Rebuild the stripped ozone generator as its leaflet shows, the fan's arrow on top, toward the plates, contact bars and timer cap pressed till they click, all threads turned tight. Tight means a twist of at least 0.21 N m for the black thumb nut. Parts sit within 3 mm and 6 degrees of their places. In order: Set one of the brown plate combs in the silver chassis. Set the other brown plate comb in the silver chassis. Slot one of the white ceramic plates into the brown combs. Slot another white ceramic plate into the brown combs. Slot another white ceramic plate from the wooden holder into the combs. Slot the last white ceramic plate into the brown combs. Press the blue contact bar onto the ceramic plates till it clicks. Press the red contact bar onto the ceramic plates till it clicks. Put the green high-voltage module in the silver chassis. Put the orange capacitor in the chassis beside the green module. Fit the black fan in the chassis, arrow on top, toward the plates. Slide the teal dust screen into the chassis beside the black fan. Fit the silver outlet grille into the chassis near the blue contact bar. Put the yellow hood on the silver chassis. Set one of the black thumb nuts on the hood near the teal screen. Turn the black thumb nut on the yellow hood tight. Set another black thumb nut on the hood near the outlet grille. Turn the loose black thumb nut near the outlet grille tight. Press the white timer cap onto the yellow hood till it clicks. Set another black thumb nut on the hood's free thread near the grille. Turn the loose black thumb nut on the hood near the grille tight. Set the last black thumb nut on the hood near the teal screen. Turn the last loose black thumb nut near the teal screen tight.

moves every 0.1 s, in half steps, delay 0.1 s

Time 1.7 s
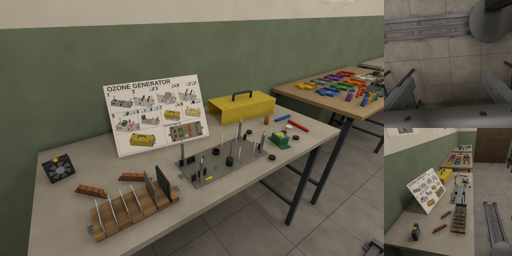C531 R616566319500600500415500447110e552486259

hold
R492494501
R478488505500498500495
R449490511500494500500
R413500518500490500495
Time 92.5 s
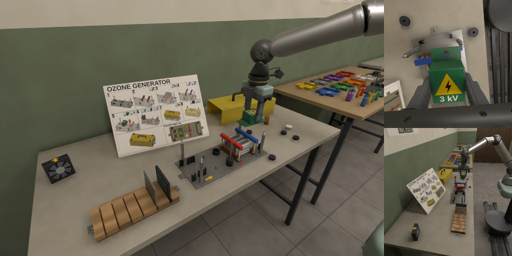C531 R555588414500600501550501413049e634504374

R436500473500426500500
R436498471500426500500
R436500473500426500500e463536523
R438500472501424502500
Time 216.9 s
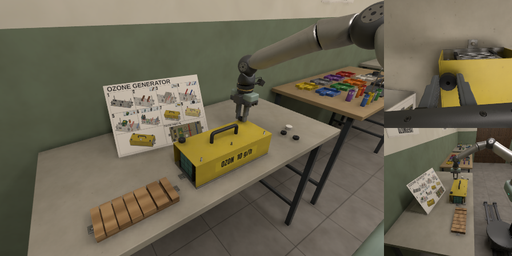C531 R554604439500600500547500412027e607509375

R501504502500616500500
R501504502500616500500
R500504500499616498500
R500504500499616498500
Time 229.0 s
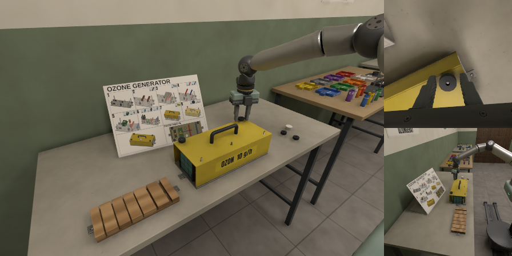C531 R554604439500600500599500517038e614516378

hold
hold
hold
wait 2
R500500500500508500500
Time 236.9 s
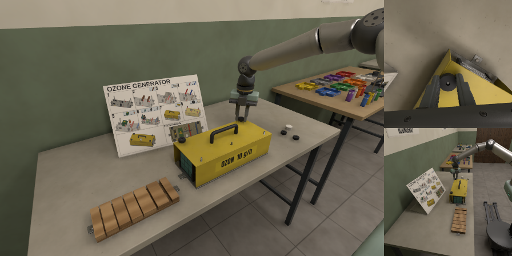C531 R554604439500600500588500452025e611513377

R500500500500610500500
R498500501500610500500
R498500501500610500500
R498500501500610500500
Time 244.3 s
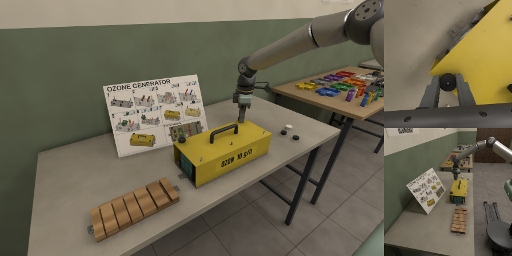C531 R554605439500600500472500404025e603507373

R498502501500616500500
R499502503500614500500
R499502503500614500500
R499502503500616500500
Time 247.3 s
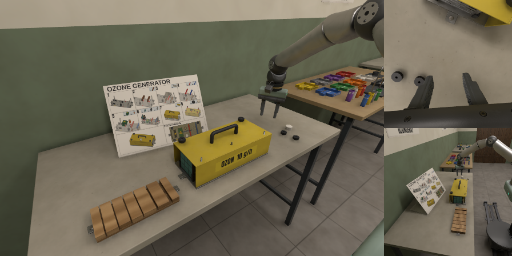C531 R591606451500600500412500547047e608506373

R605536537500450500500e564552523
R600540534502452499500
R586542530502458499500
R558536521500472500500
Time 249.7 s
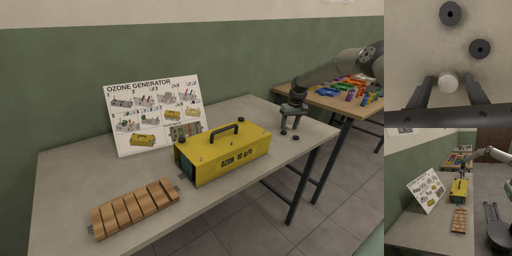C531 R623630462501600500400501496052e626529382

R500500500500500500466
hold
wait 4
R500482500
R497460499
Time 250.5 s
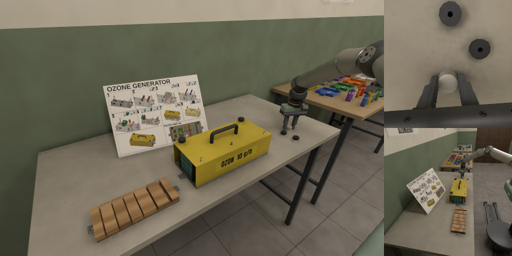C531 R623630462501600500400501496031e626529382

R489430493500498500500
R478406484498496501500
R457400466498494501500
R439410451498490501500
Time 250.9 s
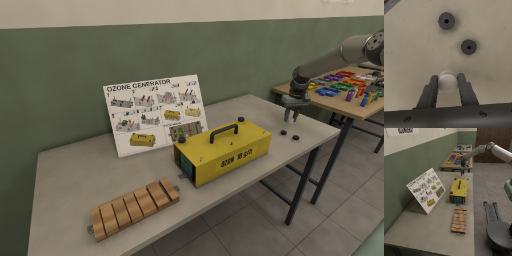C531 R620616461500600500400500495031e625519379

R423430439500486500500e479414454
R411450430500484500500e475424456
R404464427498484501500e469436458
R403474425498484501500
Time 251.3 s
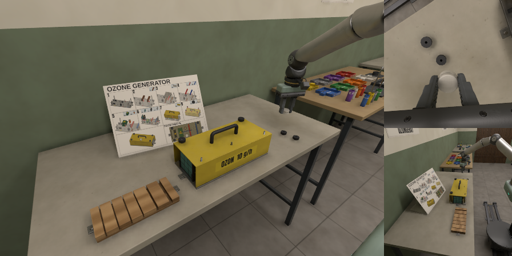C531 R604600448500600501401500485031e620499369

R405478424500484500500
R403478425500484500500
R401478425498484501500
R404480427498484501500
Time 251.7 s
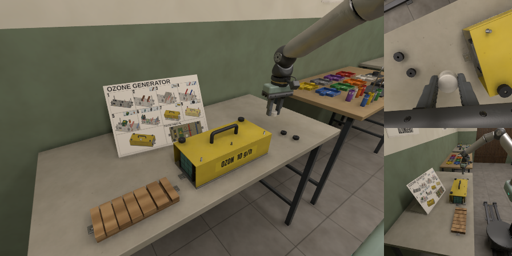C531 R582594431500600501404501473031e611488359

R405478424500484500500
R403478423500482500500
R401480425498482501500e469480470
R404482427498484501500e469486477
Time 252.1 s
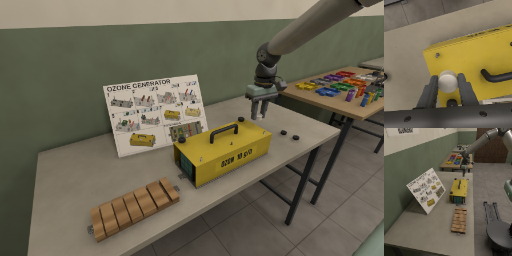C531 R560589414500600501408501461031e602481351

R408488427500486500500e465490478
R414496432500486500500
R438506453500490500500
R466514473500494500500
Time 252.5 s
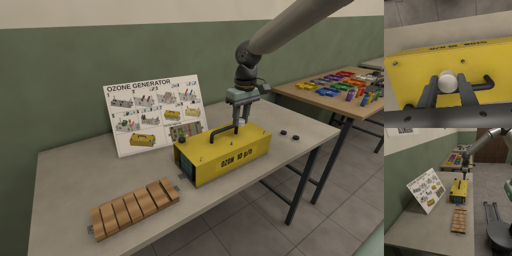C531 R540587398501600500413501450031e595479346

R486512490
hold
hold
hold
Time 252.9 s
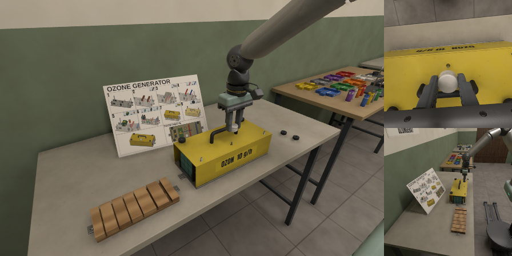C531 R535589395501600500415501448031e592479346

hold
R502514499
R502528499
R500540500498500501500
R500544500
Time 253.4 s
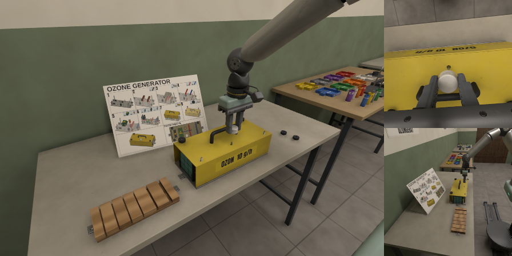C531 R535592395501600500415501448031e591480347

R502538499
R501528497
R500518500
R498512501
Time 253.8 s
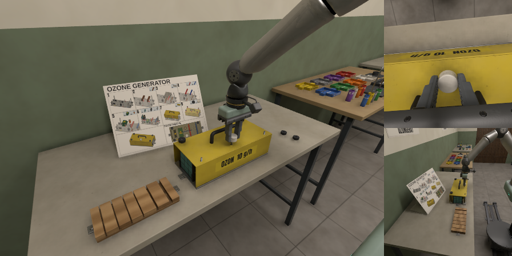C531 R536600394500600499415500448031e590484351

R500510500
R500510500
R500506500
hold
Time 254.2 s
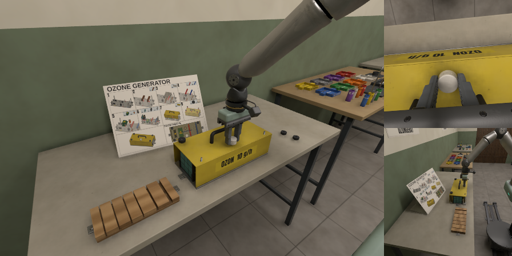C531 R535603394500600499415500448031e589485352

R500500500
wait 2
R500506500
R500512500
R500516500
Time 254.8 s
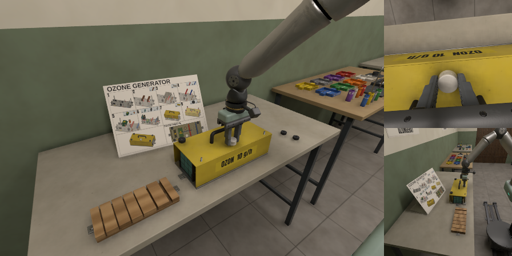C531 R535604394500600499415500448031e588485352

R500518500
R502524499
R502528499
R503528501
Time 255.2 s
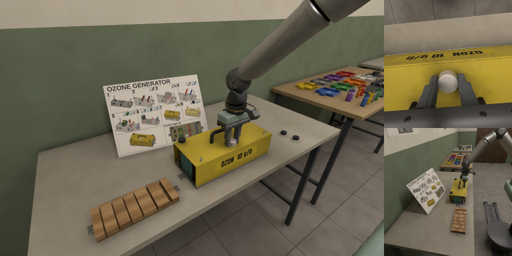C531 R535605394500600500415500448031e588486353

hold
R502524499500500500500
hold
hold
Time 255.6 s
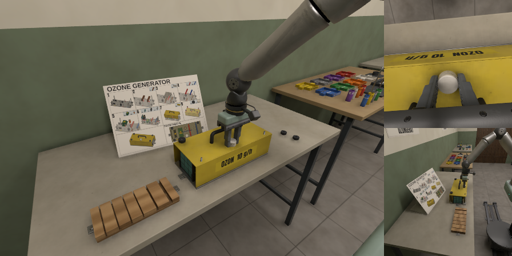C531 R535605394500600500415500447031e588486353

R502518499
R502510499
R502504499
R502498499
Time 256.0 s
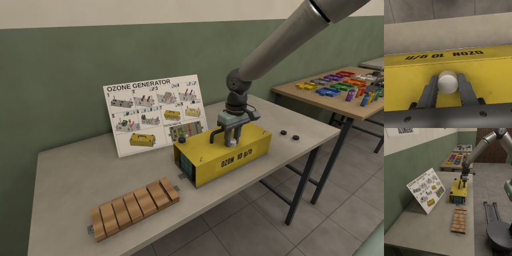C531 R535605394500600500415500447031e588486353

hold
hold
R502498499497500499513
hold
R502498499500500500500
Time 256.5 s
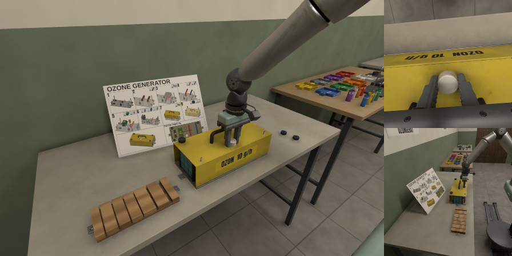C531 R535605394500600500415500447031e588486353

hold
hold
hold
hold
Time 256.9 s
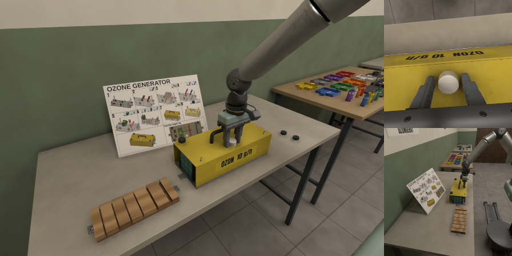C531 R536605394500600500415500447044e588486353

hold
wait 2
R500482500
R503464503
R520446515500494500500
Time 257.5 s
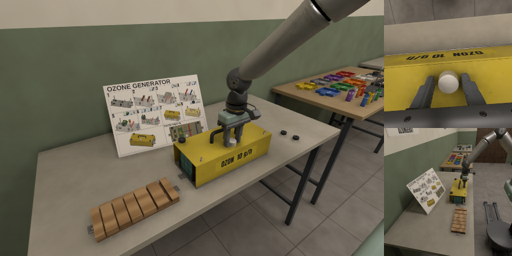C531 R535603394500600500415500447044e589485352

R539442529500484500500
R567460549500474500500
R589484565500466500503e564504523
R599504575500462500500
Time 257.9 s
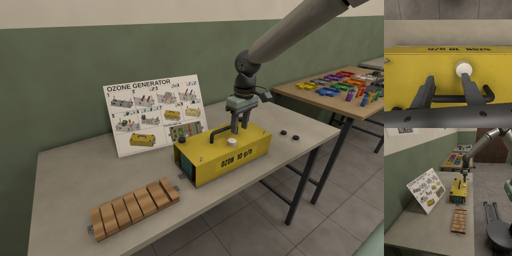C531 R544593401500600500422500438044e597481350

R601512574500462500500
R598518573500462500500
R598518573500460500500
R600518572499460498500
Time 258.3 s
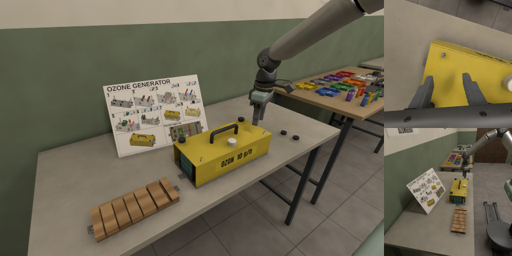C531 R566594417500600500443500418047e611485357

R598518573500462500500
R598522573502462499500
R598526573502462499500e559552533
R593538570500464500500
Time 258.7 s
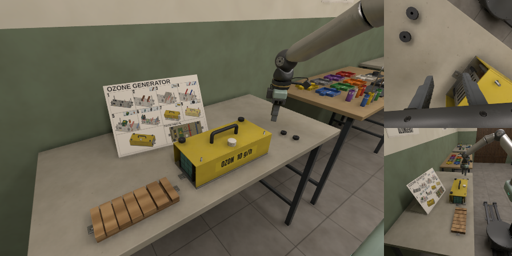C531 R589599433500600500470499405047e623494364

R589552565500466500500
R570572551502472499500
R550582536502480499500
R528570520502490499500
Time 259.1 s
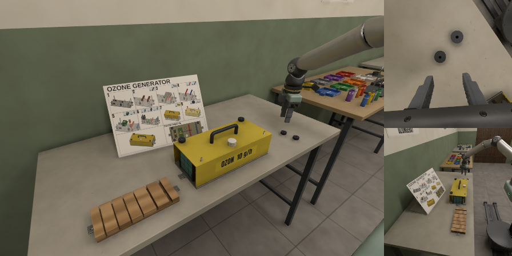C531 R608610447500600499495499400047e634509372

R509546508502496499500
R501522502
hold
hold
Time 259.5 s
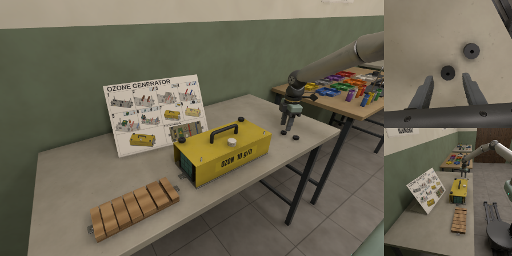C531 R611621450500600500500500400047e635517376

hold
R497510499500502500500
R497520499
R497528499500502500500
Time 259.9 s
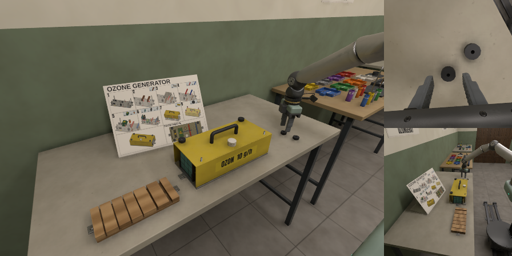C531 R611623450500600500499500400047e635517376

R499530498500504500500
R500526500
R500522500
R500512500
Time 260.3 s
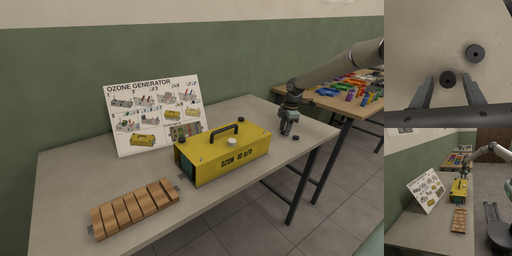C531 R611629450500600500497500400047e634520377

hold
R500500500500500500460
R500500500500500500460
R500500500500500500460
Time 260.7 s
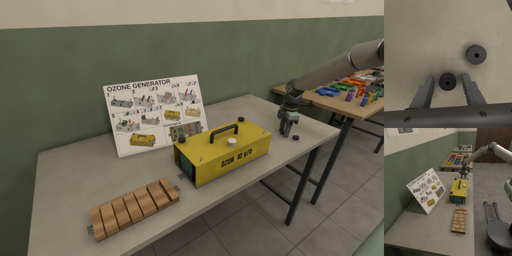C531 R611630450500600500497500400029e634521378

R500498500500500500490
R500500500500500500490
R500500500500500500490
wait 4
R497484499500498500500
R494464494500492500500
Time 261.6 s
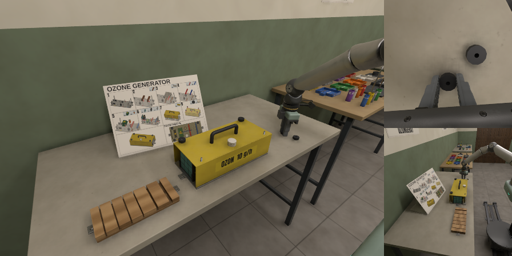C531 R611630450500600500497500400026e634521378

R475446475500472500500
R453434454500450500500e505442471
R436428441500434500500e505438465
R432432434500426500500
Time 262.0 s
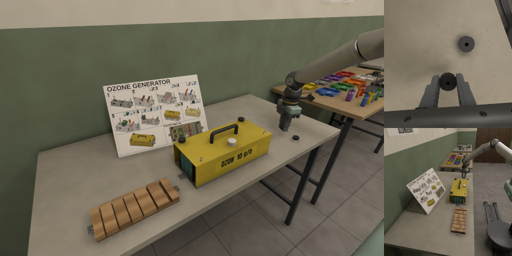C531 R605619444500600500519500402026e635512373

R429436431498424501500
R429438431498426501500
R429442433498426501500
R429444433500424500500
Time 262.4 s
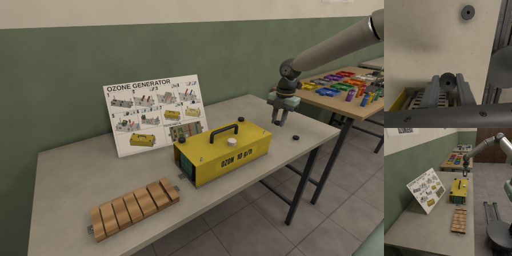C531 R590604429500600500569500428026e634499365

R432450434500426500500e497470478
R437460437498432501500e497480484
R454482456498452501500e496492493
R472500473500472500500e496502501
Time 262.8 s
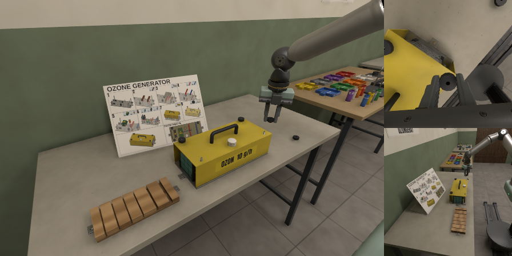C531 R575593415500600501597500476026e633492360

R488504489500486500500
hold
hold
R500500500
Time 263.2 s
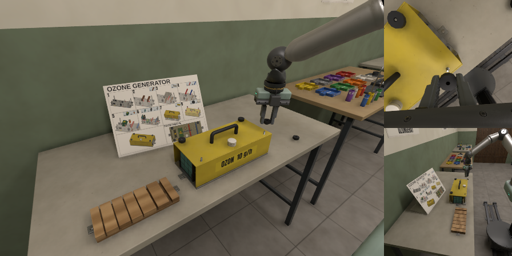C531 R571593411500600500599500489026e632492360

R500502500
R500514500
R498528501
R498530501
R500526500
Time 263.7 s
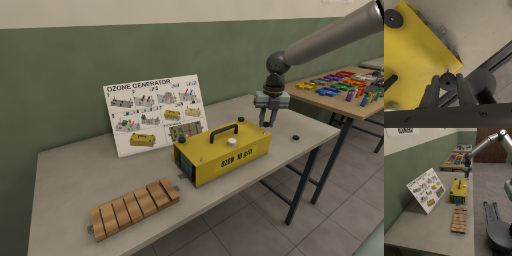C531 R570597411500600500599500489026e632493361

R500518500
R500512500
R500512500
R500512500
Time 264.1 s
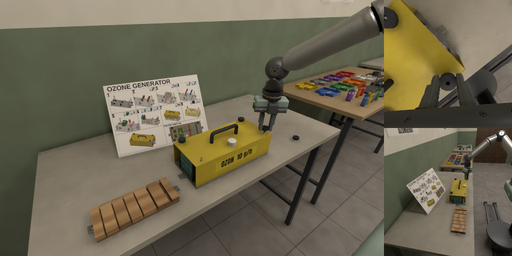C531 R571601412500600500599500489026e631495363

hold
hold
hold
R500508500
R500514500498508501500
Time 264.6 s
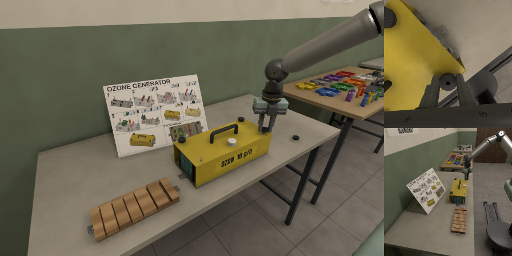C531 R570602411500600500599500489026e631496364

R500510500498546501500
R500502500500588500500
R500502500502606499500
R500502500500608500500e466478488
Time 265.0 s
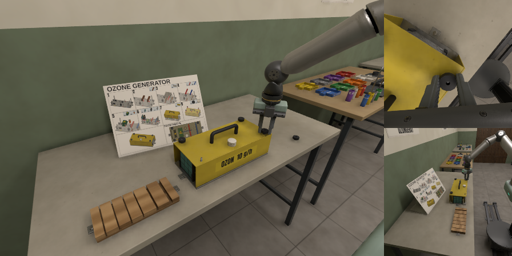C531 R571604411500600500590500456026e627494363

R500502500500610500500
R500502500500610500500
R500502500500610500500
R500502500500608500500
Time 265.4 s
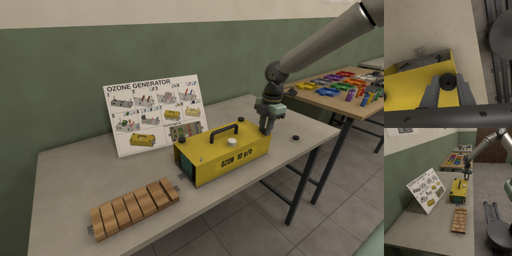C531 R571604411499600500527500404026e619489360

R500502500499608498500e465488489
R500502500499610498500
R500502500500610500500
R500502500500608500500
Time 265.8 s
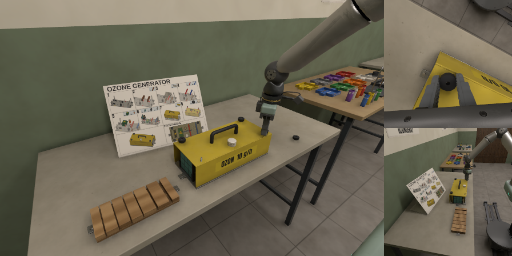C531 R571604411500600500446500416026e611485357

R500502500500608500500
R500502500500610500500
R500502500500610500500
R500502500500610500500e470496491
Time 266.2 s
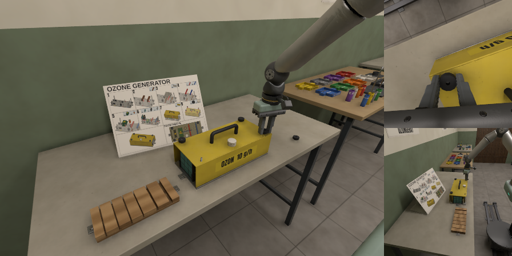C531 R571604412500600500401500484026e603483354

R500502500500610500500
R500502500500608500500
R500502500500608500500
R500502500500610500500
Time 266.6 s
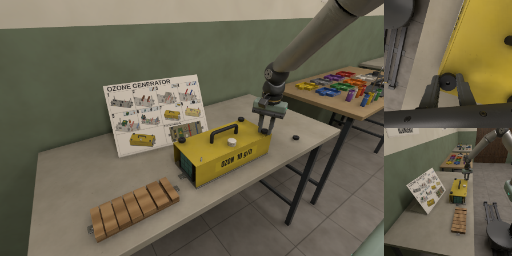C531 R571604411500600500422500563026e595482351

R500502500500610500500
R500502500500610500500
R500502500500608500500e470504491
R500502500500600500500
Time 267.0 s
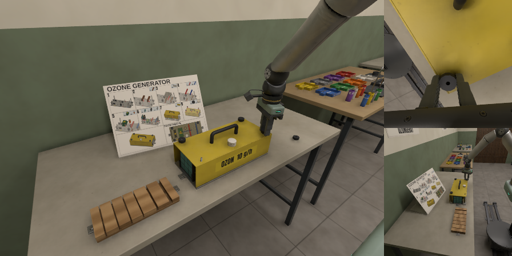C531 R571604411500600500496500600026e587482349

R500502500500562500500
R500500500500522500500
hold
hold
